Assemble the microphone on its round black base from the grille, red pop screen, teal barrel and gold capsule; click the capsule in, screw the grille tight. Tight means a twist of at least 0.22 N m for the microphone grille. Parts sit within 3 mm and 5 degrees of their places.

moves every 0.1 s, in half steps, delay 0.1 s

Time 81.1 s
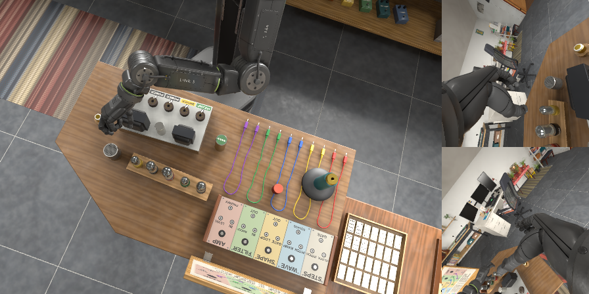C574 R380633397552525418417535457081t513490603i518589604m503590605r489590602l476588586e402662498 L439699319505590456594511533040t513487604i520434605m506434605r491466555l482468550e530685354

L404546599500510500500
L408554598501510502500
L416566596501510502500
L425578591500510500500
L438590575500510500500
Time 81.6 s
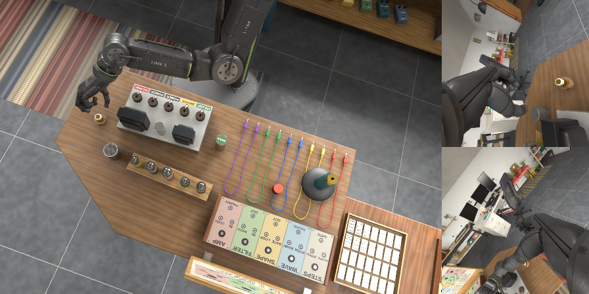C574 R380633397552524418417535457081t513490603i518589604m503590605r489590602l476588586e402662498 L419709338503590456596511527040t513487604i520434605m506434605r491466555l482468550e513688365

L455600552500510500500
L473596526
L490582503
L500558491501502502500
L503534489
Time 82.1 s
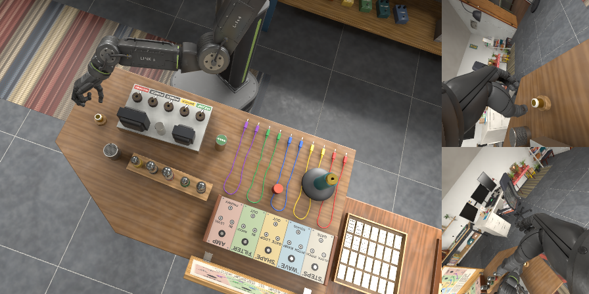C574 R380633397552524418417535457081t513490603i518589604m503590605r489590602l476588586e402662497 L409728348501590456597510522040t513487604i520434605m506434605r491466555l482468550e507690374

hold
L504506498
hold
hold
hold
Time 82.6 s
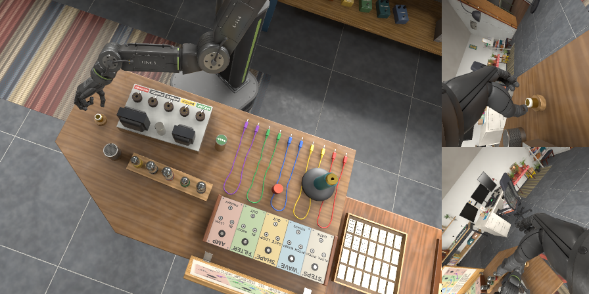C574 R380633397552524418417535457081t513490603i518589604m503590605r489590602l476588586e402662498 L409731347500590456597511522040t513487604i520434605m506434605r491466555l482468550e507690374

hold
L504500498
L505500497
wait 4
L502518492
L503534485500502500500
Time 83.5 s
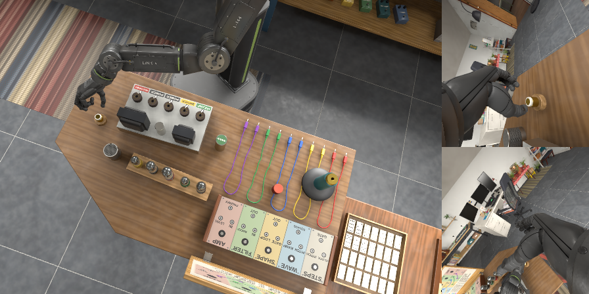C574 R380633397552524418417535457081t513490603i518589604m503590605r489590602l476588586e402662498 L409731346500590456597510522040t513487604i520434605m506434605r491466555l482468550e507690373

L503550476
L503556473t500497500i500503500m500502500
L504552475501500502500t500495500i500505500m500505500
L505542479
L504526486t500496500i500505500m500505500
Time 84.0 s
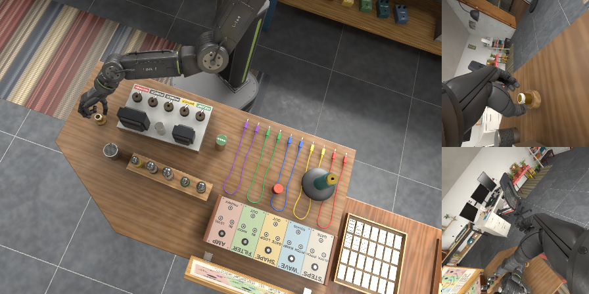C574 R380633397552524418417535457081t513490603i518589604m503590605r489590602l476588586e402662498 L409739342500590456597510521036t513485604i520437605m506436605r491466555l482468550e506690374

Lt500497500i500505500m500505500
Lt500497500i500505500m500505500
Lt500497500i500505500m500505500
Lt500496500i500505500m500505500
Li500505500m500505500
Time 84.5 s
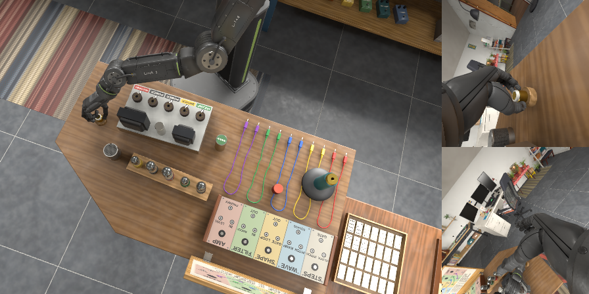C574 R380633397552524418417535457081t513490603i518589604m503590605r489590602l476588586e402662498 L409743340499590456597511521023t513480604i520444605m506444605r491466555l482468550e505689374

Lt500501500i500501500m500505500
Lt500499500i500502500m500501500
Lt500493499i500503499m499501499
Lt501487497i499506498m499503498r500500497l500500498
Lt501489497i499505498l501500498
